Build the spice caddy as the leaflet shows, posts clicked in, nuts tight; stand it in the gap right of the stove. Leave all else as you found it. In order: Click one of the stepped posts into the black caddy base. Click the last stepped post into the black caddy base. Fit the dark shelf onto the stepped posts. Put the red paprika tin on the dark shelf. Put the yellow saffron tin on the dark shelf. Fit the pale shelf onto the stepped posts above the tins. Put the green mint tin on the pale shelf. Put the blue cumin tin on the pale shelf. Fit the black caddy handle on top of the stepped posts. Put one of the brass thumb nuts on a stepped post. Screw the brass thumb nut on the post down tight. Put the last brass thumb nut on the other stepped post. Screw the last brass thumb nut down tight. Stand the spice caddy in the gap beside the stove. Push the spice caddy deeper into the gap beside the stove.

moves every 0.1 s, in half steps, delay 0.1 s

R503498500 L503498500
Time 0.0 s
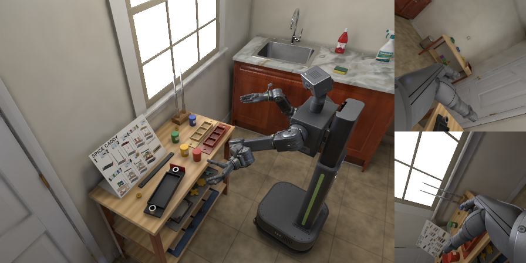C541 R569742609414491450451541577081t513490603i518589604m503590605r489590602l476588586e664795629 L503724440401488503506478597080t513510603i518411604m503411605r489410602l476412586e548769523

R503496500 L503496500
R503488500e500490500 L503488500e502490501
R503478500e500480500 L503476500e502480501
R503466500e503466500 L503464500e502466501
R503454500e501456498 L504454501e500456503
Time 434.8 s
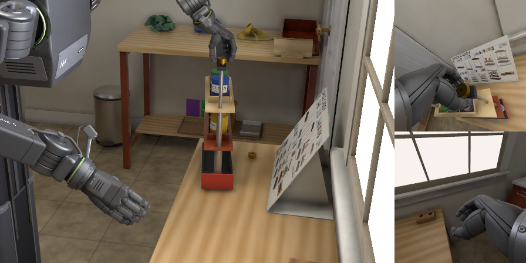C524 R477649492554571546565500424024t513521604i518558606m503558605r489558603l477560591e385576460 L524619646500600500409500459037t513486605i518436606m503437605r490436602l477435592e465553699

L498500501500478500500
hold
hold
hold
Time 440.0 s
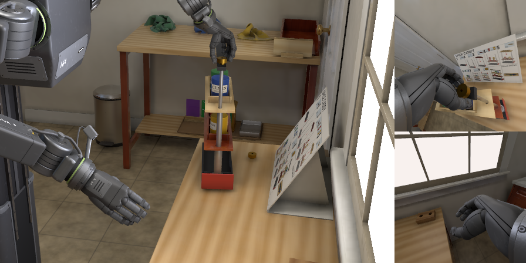C524 R477649491554571546565500424024t513521604i518558606m503558605r489558603l477560591e385576460 L524619646500600500413500450037t513486605i518436606m503435606r490436602l477434592e467552698

hold
hold
L498500501
hold
L498502501
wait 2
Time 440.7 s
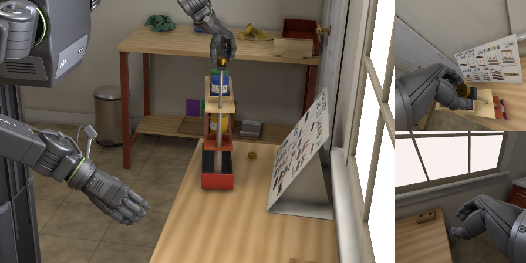C524 R477649491554571546565500424024t513521604i518558606m503558605r489558603l477560591e385576460 L524619646500600500413500450037t513486605i518436606m503435606r490436602l477434592e467552698

hold
Lt500496500i500503500m501502500r500502500l499502500
Lt500493500i500506500m501506500r500506500l499505500
Li500506500
Lt500494500i500506500m500506500r500506500l500505500
Lt500497499i499503499m500501499r500506500l500506500
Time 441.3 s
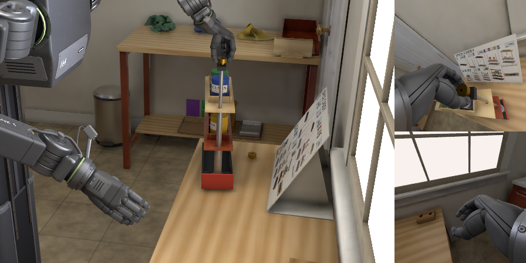C524 R477649491554571546565500424024t513521604i518558606m503558605r489558603l477560591e385576460 L524619646500600500413500450028t513481605i518441606m504440606r490440603l477438592e468552698

Lt501488497i499507498m500502499
Lt502479493i499511496m500503498
L497498502t502477492i500513496m500504498
Lt502477492i500514496m500505499r500501500l500501500
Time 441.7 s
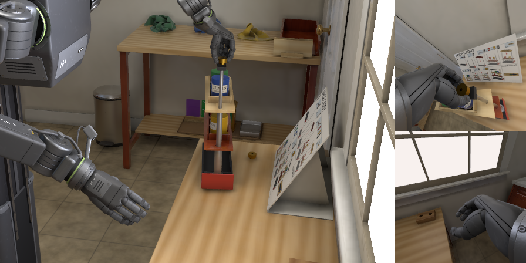C524 R477649491554571546565500424024t513521604i518558606m503558605r489558603l477560591e385576460 L524619646500600500413500450023t513478604i518442605m504443604r490446602l477444592e468552698

L499498503500508500500i499515496m500505499r500502500l500502500
L499498503500520500500e485502510
L499498503500520500500
L499498503500514500500t501479493i499514496
Lt501480494m500504499
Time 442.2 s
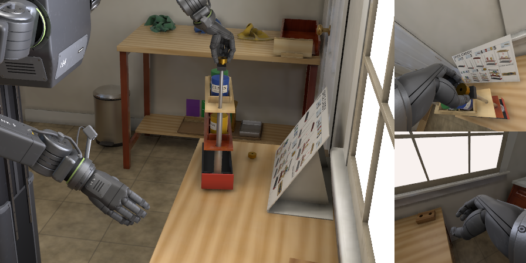C524 R477649491554571546565500424024t513521604i518558606m503558605r489558603l477560591e385576460 L524619646500600500410500457022t514478604i517442605m503444605r490448602l477446592e466553699

Lt500481494i500513496
Lm500503499
Lt500482495i500512497
Lt500489497i499507498m500502499
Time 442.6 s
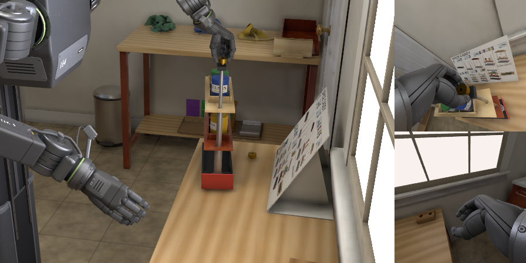C524 R477649491554571546565500424024t513521604i518558606m503558605r489558603l477560591e385576460 L524619646500600500409500459022t514478604i518442605m503444605r490448602l477446592e465553699

Lt500498500i499501500m500501500
Lt500501500i500499500m500499500r500499500l500499500
L497498502t500501500i500498500m500498500r500498500l500498500
Lt500501500i500498500m500497500r500497500l500497500
Lt500501500i500497500m500497500r500497500l500497500
Lt500506499i500495500m500494500r500491500l500491500
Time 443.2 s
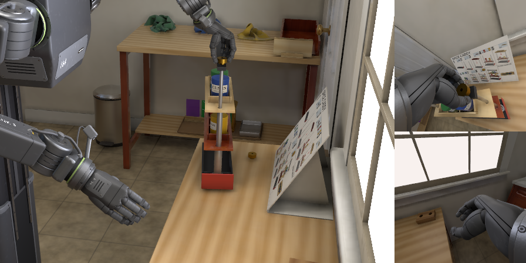C524 R477649492554571546565500424024t513521604i518558606m503558605r489558603l477560591e385576460 L524619646500600500409500459028t514481605i518440606m503441605r490446602l477444592e465553699

Lt499505500i500496500r500490500l500490500
Lt499503500i500498500
Ll500497500
L498500501500496500500
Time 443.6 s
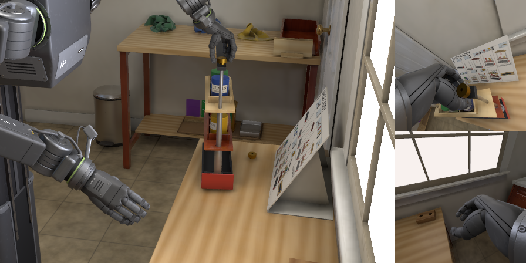C524 R477649492554571546565500424024t513521604i518558606m503558605r489558603l477560591e385576460 L524619646500600500409500459037t513486605i518436606m503436605r489436603l477434592e465553699

L498500501500486500500
L497498499500478500500
hold
hold
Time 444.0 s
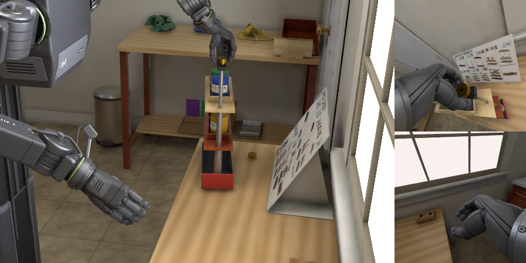C524 R477649492554571546565500424024t513521604i518558606m503558605r489558603l477560591e385576460 L524619646500600500412500452037t513486605i518436606m503436605r489435603l477434592e467552698

hold
hold
Lt500497500i500502500m501501501r500502500l500502500
L498500501t500494500i500506500m501504501r500506500l500505500
Lm500505500
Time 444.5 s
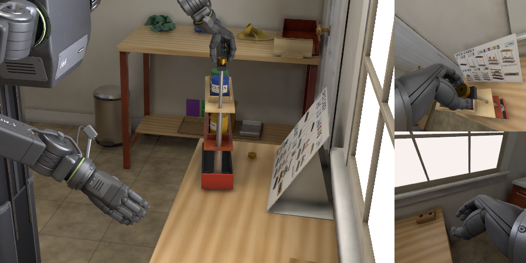C524 R477649492554571546565500424024t513521604i518558606m503558605r489558603l477560591e385576460 L524619646500600500413500450033t513483605i518438606m504437606r490438603l477436592e468551697

Lt500495500i500506500m500506500r500506500l500505500
Lt500498500i500502500m500503500l500505500
Lt501492498i500505499m500501499r500505500l500506500
Lt501484495i500509497m500502498
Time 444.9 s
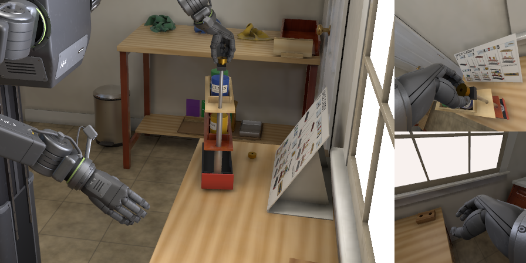C524 R477649491554571546565500424024t513521604i518558606m503558605r489558603l477560591e385576460 L524619646500600500413500450026t513480605i518441606m503442606r490443603l477441592e468551697

Lt502477492i499513496m500505498
hold
L498498501502508499500i499515496m500505499r500501500l500501500
L499498503500520500500t502479493
L499498503499520498500l500501500
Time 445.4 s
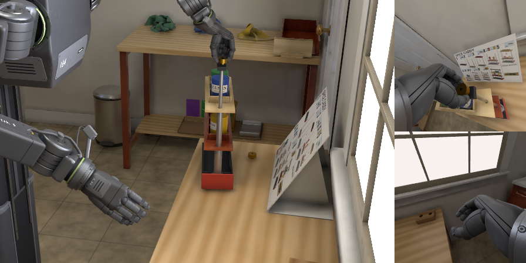C524 R477649491554571546565500424024t513521604i518558606m503558605r489558603l477560591e385576460 L524619646500600500413500451022t513477604i517442605m503443605r490447603l477445592e468552697

L499498503499514498500
hold
hold
Lt501480494i500513496
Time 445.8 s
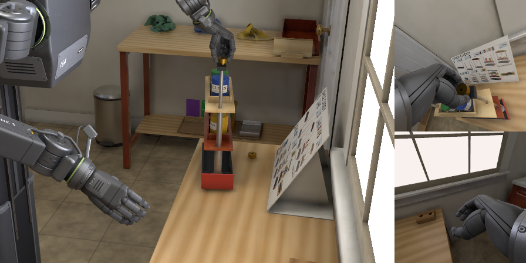C524 R477649492554571546565500424024t513521604i518558606m503558605r489558603l477560591e385576460 L524619646501600500409501459022t513478604i517442605m503444605r490447603l477446592e465553699

Lt501481494
Lt501488497i500508498m500502499
Lt500498500i500501500m500501500
Lt500501500i500499500m500499500r500499500l500499500
Li499498500m500498500r500498500l500498500
Lt500501499i499498500m500497500r500497500l500497500
Lt500501500i500497500m500497500r500497500l500497500
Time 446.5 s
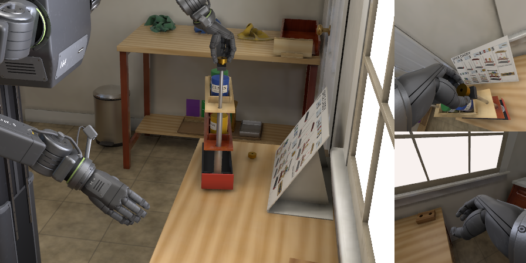C524 R477649491554571546565500424024t513521604i518558606m503558605r489558603l477560591e385576460 L524619646501600500409501459027t513481605i517440606m503442605r490446603l477444592e465553699

Lt500506500i500495500m500494500r500491500l500491500
Li501496500r500491500l500491500
Lt500503500i500498500
hold
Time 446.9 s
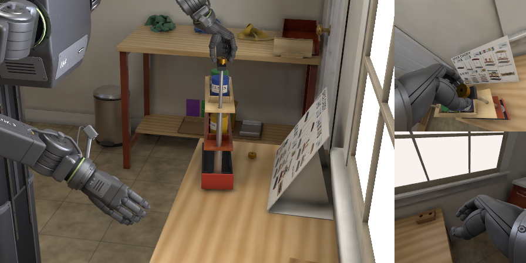C524 R477649492554571546565500424024t513521604i518558606m503558605r489558603l477560591e385576460 L524619646501600500409501459037t513486604i517436606m503436605r489436603l477435592e465553699

L496500501500496500500
L497500499500486500500m500500501
L498500501500478500500
hold
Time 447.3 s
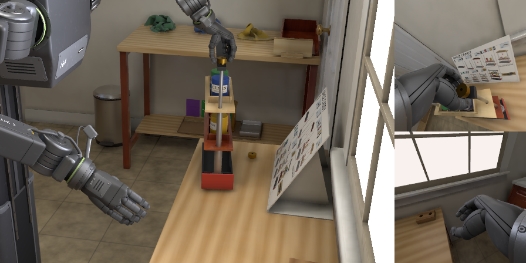C524 R477649492554571546565500424024t513521604i518558606m503558605r489558603l477560591e385576460 L524619646501600500410501456037t513486604i517436606m503436605r489435603l477434592e466553699

L498498501500490500500
hold
hold
hold
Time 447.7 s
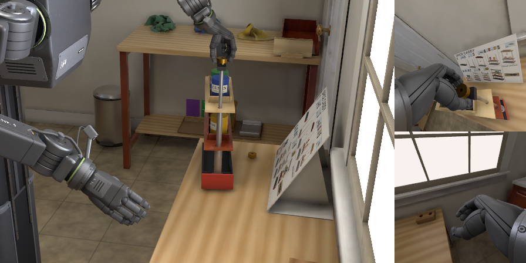C524 R477649492554571546565500424024t513521604i518558606m503558605r489558603l477560591e385576460 L524619646501600500413501450037t513486604i517436606m503436606r489435603l477434592e468552697

Lt500498500i500502500m500503500r500502500l500501500
Lt500495500i500506500m500506500r500506500l500505500
hold
Lt500496500i501506500m500506500r500506500l500505500
Lt500496500i501504500l500505500
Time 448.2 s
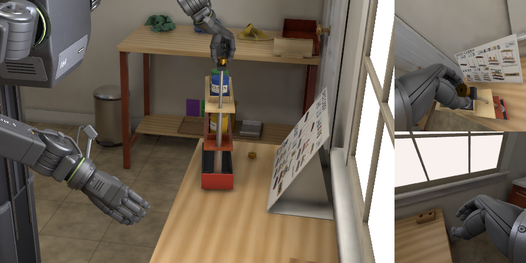C524 R477649491554571546565500424024t513521604i518558606m503558605r489558603l477560591e385576460 L524619646501600500413501450028t513482604i517441606m503441606r489441603l477438592e468552697

Lt500496500i500502500
Lt500494499i500505499m501502499r500506500l500506500
Lt501485496i499509497m501504498l500505500
Lt502477492i499514495m500507497
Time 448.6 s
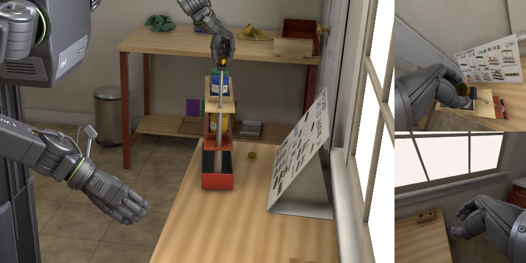C524 R477649492554571546565500424024t513521604i518558606m503558605r489558603l477560591e385576460 L524619646501600500413501450024t513480605i518442606m503444606r489446603l477445592e468552697

L498500501500510500500
L498500501500520500500t502477493i500515496m500508498r500502500l500502500
L498498501500520500500
L498498501500514500500t502479493m501507498
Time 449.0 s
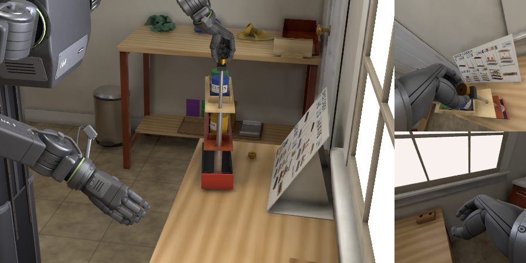C524 R477649491554571546565500424024t513521604i518558606m503558605r489558603l477560591e385576460 L524619646500600500410500455022t513478604i518443605m503445605r490450603l477448592e467553698

Lt502483495i499512497m501506498
Lt501488497i499509498m500504499
Lt501492498i499507498m500503499
Lt500494499i499506499
Lt500496499i500504499m500502499
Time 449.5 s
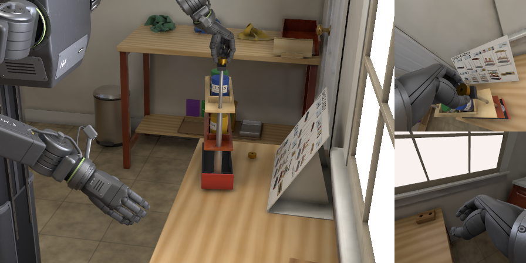C524 R477649492554571546565500424024t513521604i518558606m503558605r489558603l477560591e385576460 L524619646500600500409500459024t513480605i517443606m503445606r490450603l477449592e465554700

Lt500499500i500501500m500501500
Lt500499500i500499500m500499500r500499500l500499500
Lt500501500i500498500m500498500r500498500l500498500
Lt500501500i500498500m500497500r500497500l500497500
Lt500502500i500497500m500497500r500497500l500497500
Lt500506500i500494500m500493500r500490500l500490500
L498500501t500504500i500496500r500487500l500489500
Lr500490500l500490500
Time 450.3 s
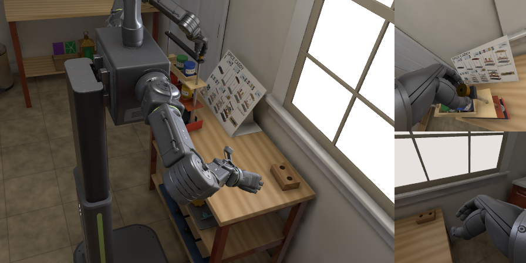C539 R576736476519571568596500473024t513521604i518558606m503558605r489558603l477560591e518663398 L529706630500600500447500415032t513483605i518438606m503440606r489445603l477443592e450641641

hold
hold
hold
L498498500500496500500e506490498
L498498500500484500500e518484496
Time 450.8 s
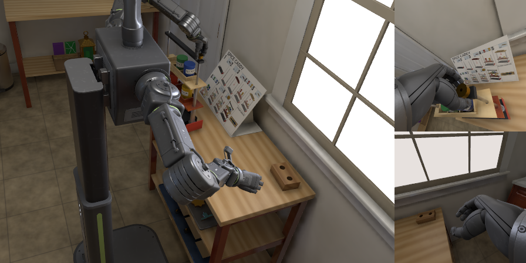C539 R576736476519571568596500473024t513521604i518558606m503558605r489558603l477560591e518663398 L529707630500600500447500415037t513486605i518436606m503436606r489435603l477433592e450641641

L496498500500478500500
hold
hold
hold
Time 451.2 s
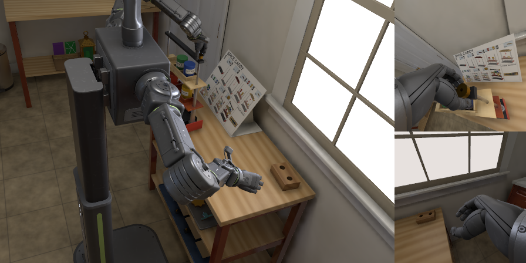C539 R576736476519571568596500473024t513521604i518558606m503558605r489558603l477560591e518663398 L529706630500600500455500411037t513486605i518436606m503436606r489435603l477433592e453639641

hold
Lt500497500i500503500m501503500r500503499l500501500
Lt500494500i500507500m501506500r500506499l500506500
Lt500494500l500504500
Lt500495500i500506500m500506500r500505500l500504500
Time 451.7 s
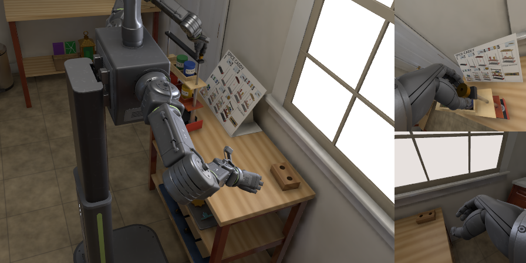C539 R576736476519571568596500473024t513521604i518558606m503558605r489558603l477560591e518663398 L529706630500600500456500410032t513483605i518439606m504438606r489438602l477435592e453639641

Lt500498499i500503499m500501499r500505500l500505500
Lt501490498i500508498m500503499r500507500l500508500
Lt502481494i500512496m500504498
Lt502476492i499514496m500505498
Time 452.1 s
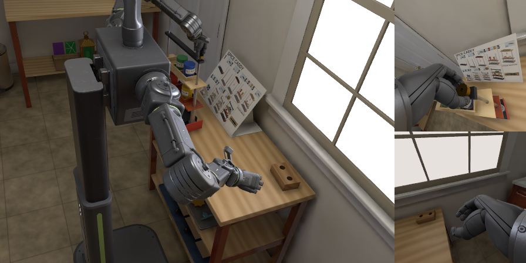C539 R576736476519571568596500473024t513521604i518558606m503558605r489558603l477560591e518663398 L529706630500600500456500410025t513480604i518442606m504443605r489445602l477442592e453639641

Lt502478493
L500498500500508498500t503478493i499515496m500506499r500501500l500502500
L500500500500520498500m500506498
L498500500500520500500t503479493
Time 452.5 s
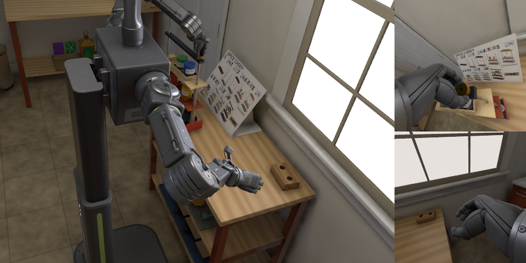C539 R576736476519571568596500473024t513521604i518558606m503558605r489558603l477560591e518663398 L529706630500600500455500411022t512478604i518443606m503444605r489448602l477446592e453639641

L498500500500514500500t503482495i499512497m500504499
Lt502486496i499510497m500502499
Lt501488497i500509497
Lt500491498i500508498m500501500
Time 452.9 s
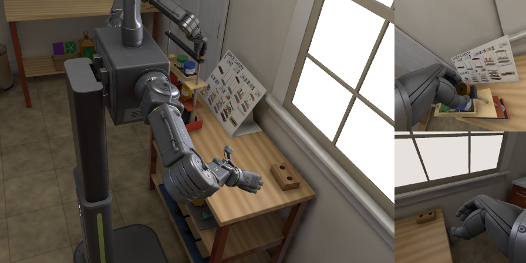C539 R576736476519571568596500473024t513521604i518558606m503558605r489558603l477560591e518663398 L529707630500600500447500415022t513479604i517443606m503444605r489449602l477447592e450640641

Lt500490498i500509498
Lt500493499i500505499
Lt500498500i500501500m500500499
Lt501500500i500499500m500499500r500499500l500499500
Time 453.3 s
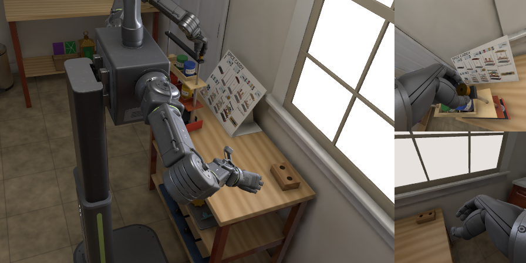C539 R576736476519571568596500473024t513521604i518558606m503558605r489558603l477560591e518663398 L529707630500600500447500415025t513480605i518442606m503444605r489449602l477447592e450641641

Lt500501500i500498500m500498500r500498500l500498500
Lt500502500i500498500m500498500r500497500l500497500
Li500497500m500497500r500497500l500497500
Lt500505500i500495500m500494500r500490500l500491500
Lr500490500l500489500
Lr500492500
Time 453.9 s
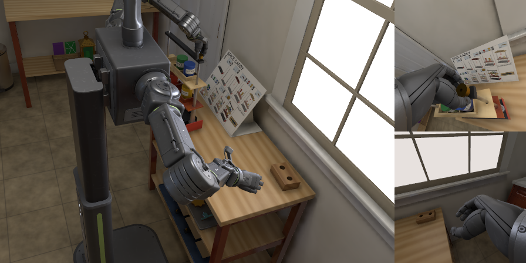C539 R576736476519571568596500473024t513521604i518558606m503558605r489558603l477560591e518663398 L529707630500600500447500415031t512483605i518438606m503440605r489444602l477442592e450641641

Lt500501500
hold
hold
L498498500500496500500
L498498500500484500500
